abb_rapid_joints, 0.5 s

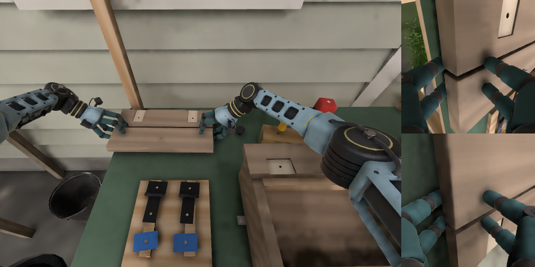R joints 79 7 -97 41 130 -61 -78, 580 50 24, -8 65 -76, -10 75 65, 40, tips 19 -33 131, 19 24 129, -19 24 129, -19 -33 131. L joints 83 56 -110 47 -30 77 -108, 536 382 23, 9 -68 -73, 9 -72 68, 39, tips 19 25 131, 19 -30 131, -19 -30 131, -19 25 131. Torso joints 627. Base. Head 8 49. Camera 130 11 532, 65 9 -76, 14 -99 0
T_ROB_R: MoveAbsJ [78.7,6.8,-96.9,41.4,129.5,-61.1,-77.8], vmax, fine, tool0;
T_ROB_R: g_MoveTo 40.4;
T_ROB_R: Set_thumb [18.5,-32.6,131.1];
T_ROB_R: Set_index [18.6,24.0,129.1];
T_ROB_R: Set_middle [-18.6,24.0,129.3];
T_ROB_R: Set_ring [-18.6,-32.6,131.5];
T_ROB_L: MoveAbsJ [82.7,56.4,-110.1,47.4,-30.0,76.8,-108.1], vmax, fine, tool0;
T_ROB_L: g_MoveTo 38.8;
T_ROB_L: Set_thumb [18.6,25.5,130.7];
T_ROB_L: Set_index [18.6,-29.6,131.1];
T_ROB_L: Set_middle [-18.6,-29.6,131.4];
T_ROB_L: Set_ring [-18.6,25.5,130.7];
Set_torso [626.6];
Set_base [0.0,0.0,0.0];
Set_head [7.9,49.0];

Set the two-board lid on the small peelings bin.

T_ROB_R: MoveAbsJ [78.8,6.0,-97.5,41.1,129.0,-61.1,-77.1], vmax, fine, tool0;
T_ROB_R: g_MoveTo 25.1;
T_ROB_R: Set_thumb [18.5,-19.1,128.1];
T_ROB_R: Set_index [18.6,3.9,122.2];
T_ROB_R: Set_middle [-18.6,3.3,122.4];
T_ROB_R: Set_ring [-18.6,-10.0,125.9];
T_ROB_L: MoveAbsJ [82.9,56.4,-110.2,47.6,-30.3,76.7,-107.8], vmax, fine, tool0;
T_ROB_L: g_MoveTo 19.9;
T_ROB_L: Set_thumb [18.6,4.4,122.6];
T_ROB_L: Set_index [18.6,6.5,116.2];
T_ROB_L: Set_middle [-18.6,7.5,116.4];
T_ROB_L: Set_ring [-18.6,-7.7,116.3];
